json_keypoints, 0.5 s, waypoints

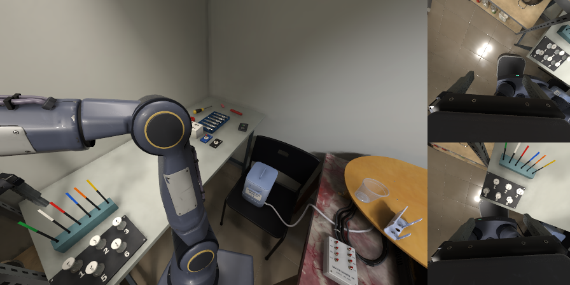R 362 -105 1197, 0 0 -100, 0 -100 0, 110. L 374 242 1245, 0 0 -100, 0 -100 0, 110. Base. Head -80 41. Camera -14 -82 1488, 13 -74 -66, -99 -17 0
{"right": {"points": [362.2, -104.9, 1317.0, 361.9, -40.0, 1196.9, 361.9, -170.0, 1197.0]}, "left": {"points": [374.7, 242.5, 1365.4, 374.5, 177.4, 1245.5, 374.4, 307.4, 1245.4]}, "base": [0.0, 0.0, 0.000], "head": [-1.399, 0.721]}

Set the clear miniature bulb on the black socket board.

{"right": {"points": [362.5, -105.5, 1316.8, 362.3, -40.6, 1196.8, 362.3, -170.6, 1196.9]}, "left": {"points": [374.9, 241.8, 1365.5, 374.7, 176.7, 1245.5, 374.7, 306.7, 1245.4]}, "base": [0.8, -22.0, 0.003]}
